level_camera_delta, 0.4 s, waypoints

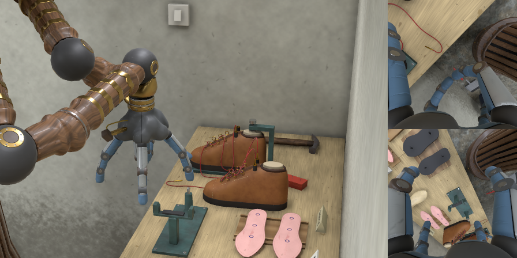R -127 716 1389, 0 100 0, -3 0 100, 195, tips 0 -110 179, 109 0 179, 0 109 179, -109 0 179. L -162 920 1883, 13 99 -3, -23 0 -97, 3, tips 0 11 163, 145 0 159, 0 -12 163, -144 0 159. Base. Camera 1790, 0 39 92, 100 1 0

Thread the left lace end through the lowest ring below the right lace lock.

R500500500t500500500i500500500m500500500r500500500 L557498488492500468501t500500500i502500498m500499500r498500498 B500500500
